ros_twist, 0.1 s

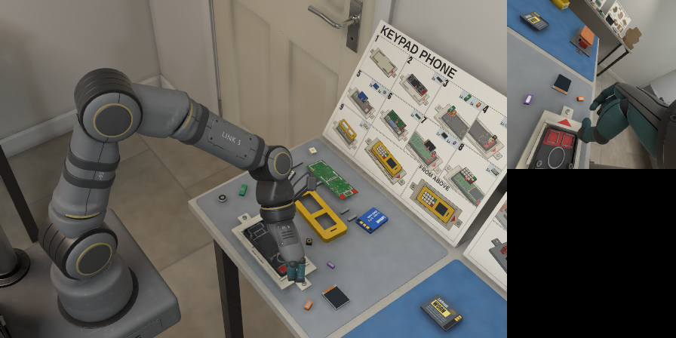R 373 -187 900, 1 0 -100, -37 -93 -1, 10, tips 14 22 90, 15 52 91, 6 37 62. Base. Camera -45 -696 1843, 39 58 -71, 81 -58 -3

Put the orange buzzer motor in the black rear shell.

twist: {linear: {x: -0.024, y: -0.108, z: -0.041}, angular: {x: -0.02, y: 0.01, z: 1.48}}
gripper: {position: 0.007}
thumb: {thumb_x: 0.000, thumb_y: 0.000, thumb_z: 0.000}
index: {index_x: 0.001, index_y: -0.013, index_z: -0.007}
middle: {middle_x: 0.000, middle_y: 0.000, middle_z: 0.000}
cmd_vel: {linear: {x: 0.000, y: 0.000}, angular: {z: 0.00}}
